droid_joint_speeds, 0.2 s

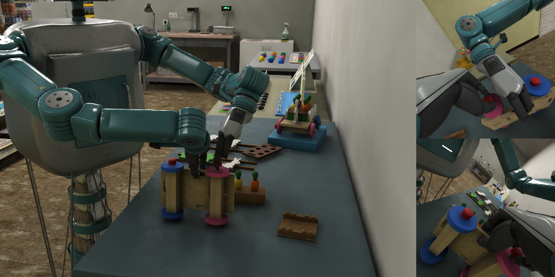R joints 74 5 -71 49 112 -81 -82, 477 39 975, -13 16 -98, -48 85 20, 5, tips 18 40 122, 24 61 125, 6 59 124. L joints 67 22 -52 74 84 -74 -13, 536 50 1025, -25 -18 -95, -53 84 -2, 6, tips 16 -32 125, 16 -62 126, 7 -44 66. Torso joints 363. Base. Camera 1151 -682 1403, -63 71 -32, 75 66 0

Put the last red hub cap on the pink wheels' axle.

[0.00, 0.00, 0.00, 0.00, 0.00, 0.00, 0.00, 1.00, 0.000, 0.000, 0.000, 0.000, 0.000, 0.000, 0.000, 0.000, 0.000, -0.04, 0.00, -0.01, -0.01, -0.02, 0.04, -0.04, 1.00, 0.000, 0.000, 0.000, 0.000, 0.000, 0.000, 0.000, 0.000, 0.000, 0.000, 0.000, 0.000, 0.00]
